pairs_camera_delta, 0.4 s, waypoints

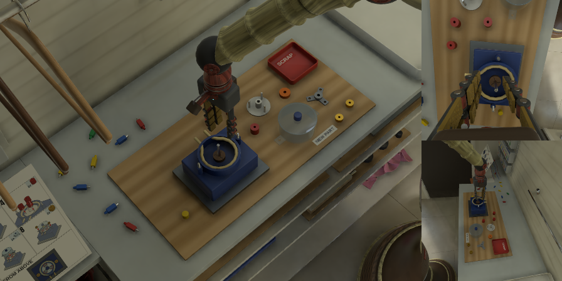R 30 -35 1660, 8 53 84, 74 53 -40, 40. Camera 1563, -7 -54 -84

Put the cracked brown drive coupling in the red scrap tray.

position x=-14 y=+28 z=-9 rotation rx=+0.1 ry=+4.0 rz=+6.7
